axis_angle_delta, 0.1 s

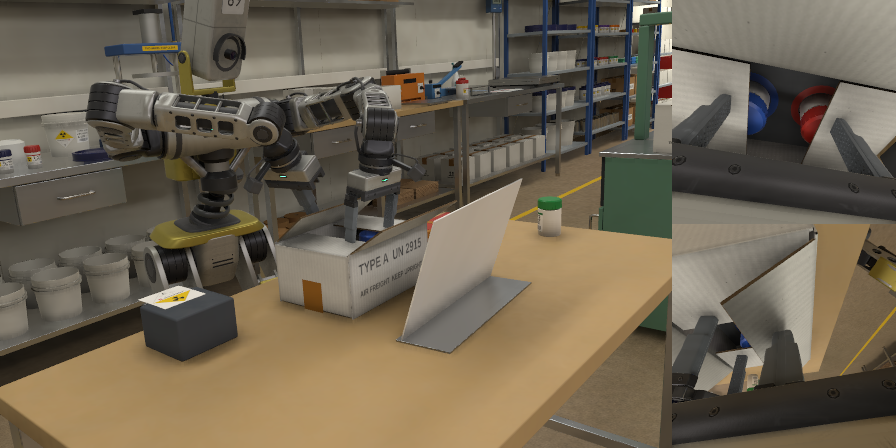R 481 -5 179, -16 48 -86, -94 -33 -1, 0. L 554 82 134, -17 -5 -98, 24 -97 0, 110. Base. Camera 1532 -648 455, -81 54 -24, 57 82 -7

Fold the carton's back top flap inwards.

right position: 1.3 -0.5 -2.0; rotation: 0.21 0.15 -0.97 5.0
left position: 0.0 0.1 -0.2; rotation: 0.70 0.70 -0.12 0.3; gripper: 11.0
base: 0.0 0.0 0.0
